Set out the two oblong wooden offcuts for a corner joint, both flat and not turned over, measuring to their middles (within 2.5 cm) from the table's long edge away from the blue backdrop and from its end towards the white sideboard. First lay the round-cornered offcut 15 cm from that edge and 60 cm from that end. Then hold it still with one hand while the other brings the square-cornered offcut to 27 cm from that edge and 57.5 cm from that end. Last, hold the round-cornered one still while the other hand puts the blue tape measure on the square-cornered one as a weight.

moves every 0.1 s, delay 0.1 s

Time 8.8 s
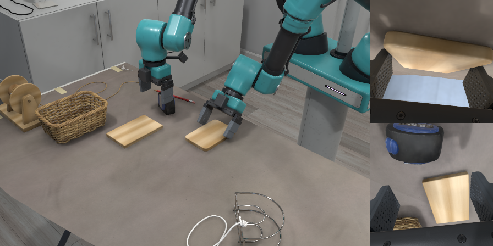C534 R476661524500600500569500428094 L521674503453575454570500429094

R494519476
R496511486499499501500
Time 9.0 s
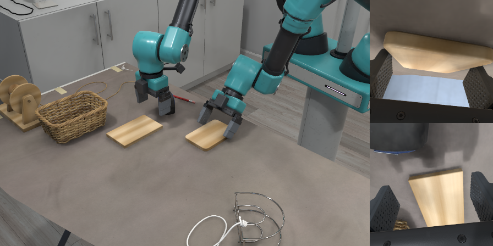C534 R474666519501600501570500429094 L521674503453575454570500429094

R498505494
hold
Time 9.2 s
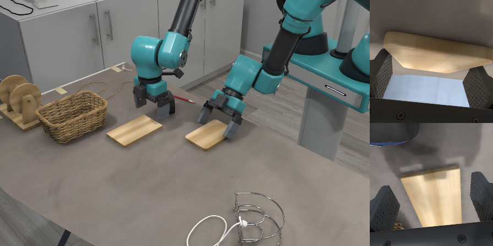C534 R474667517500600500571500429094 L521674503453575454570500429094

hold
R497502498 L500500500500500500482
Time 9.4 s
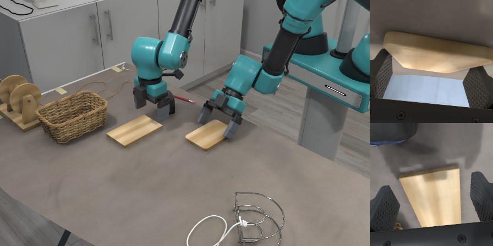C534 R474667517500600500571500429094 L521674503453575454570500429094

R493506495
R490511492500499500500
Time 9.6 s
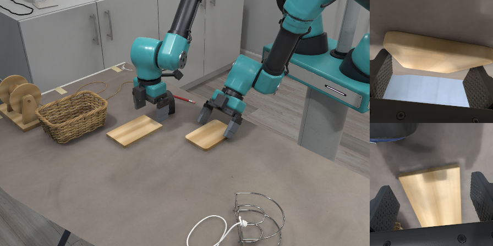C534 R472668516500600500571500429094 L521674503453575454570500429094

R489513491
R493515495
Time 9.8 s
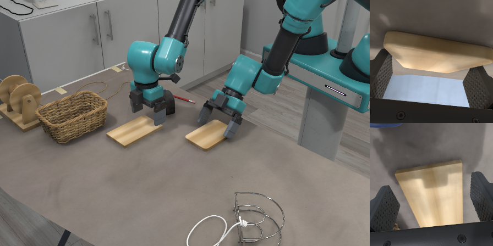C534 R470671514500600500571500430094 L521674503453575454570500429093

R497514498
R499512500
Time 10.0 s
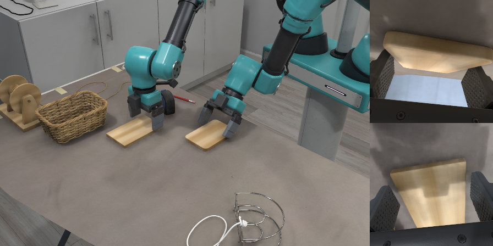C534 R469674514500600500571500430094 L521674503453575454570500429089

R500509500
R500505500
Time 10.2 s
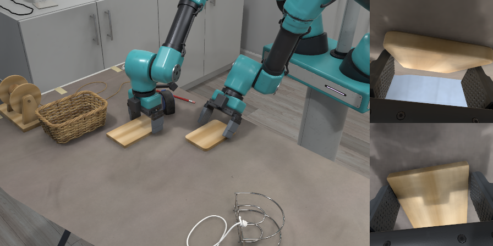C534 R469676514500600500571500430094 L521674503453575454570500429089

hold
hold
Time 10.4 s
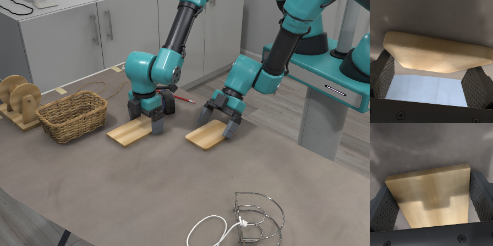C534 R469677514500600500571500430094 L521674503453575454570500429089

R500500500500500500482
hold
hold
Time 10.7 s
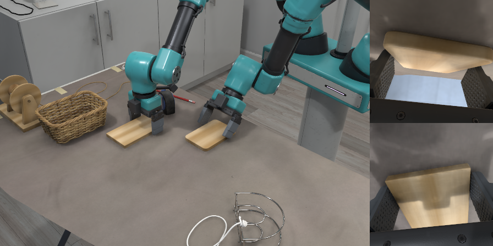C534 R469677514500600500571500430090 L521674503453575454570500429089

hold
R500498501
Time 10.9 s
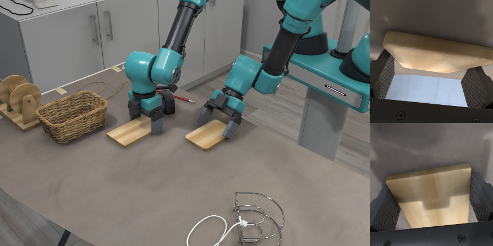C534 R469677514500600500571500430089 L521674503453575454570500429089

R501495501
R502490502
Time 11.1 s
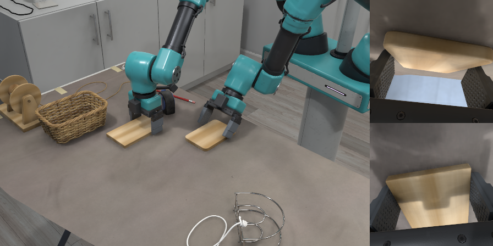C534 R469676514500600500571500430089 L521674503453575454570500429089

R503485503
R503484503
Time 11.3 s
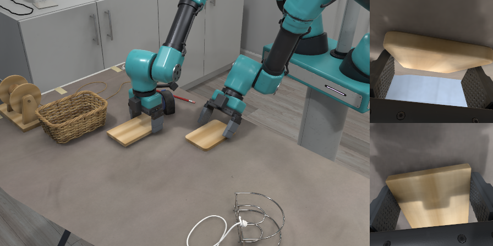C534 R470674514500600500571500430089 L521674503453575454570500429089

R502487502
R501493501
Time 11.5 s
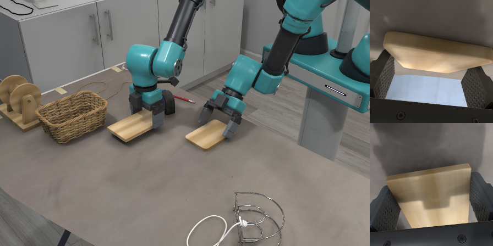C534 R470670515500600500571500430089 L521674503453575454570500429089

hold
hold
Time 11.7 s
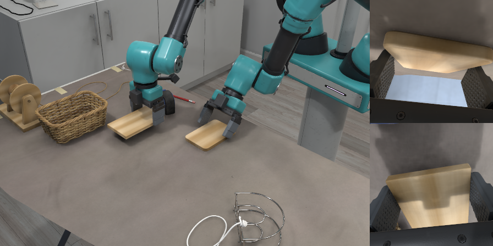C534 R471669515500600500571500430089 L521674503453575454570500429089

R501499498500497500500
R501500497500494500500
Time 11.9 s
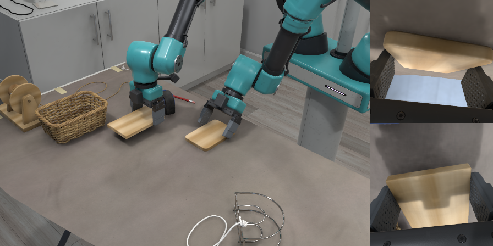C534 R471669515500600500572500430089 L521674503453575454570500429089

R502500494500490500500
R503500492500487500500
